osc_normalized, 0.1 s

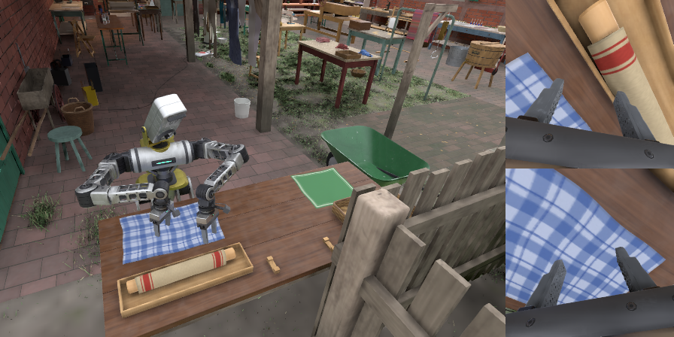R 427 -79 104, -1 -8 -100, 72 -70 5, 67. L 545 100 104, 21 0 -98, 70 -70 14, 67. Base. Camera 1458 -155 1079, -75 36 -55, 41 91 5

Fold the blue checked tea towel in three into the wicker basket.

[-0.110, 0.062, -0.009, 0.003, 0.018, -0.106, -0.21, -0.043, -0.036, -0.010, 0.019, -0.006, -0.111, -0.17, 0.000, 0.000, 0.000]
